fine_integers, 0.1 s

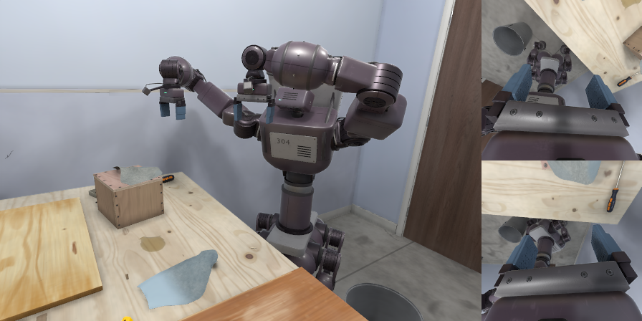R 444 -442 1190, 0 0 -100, -32 -95 0, 94. L 550 -55 1225, 0 0 -100, 0 -100 0, 94. Camera 1365 260 1349, -88 -38 -29, -41 91 3
44413,-44238,119048,-30991,5059,82,9400,55015,-5523,122500,31415,13,8,9400

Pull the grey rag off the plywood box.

46311,-45551,117048,-30462,7608,80,9400,55035,-5531,122491,31415,12,1,9400
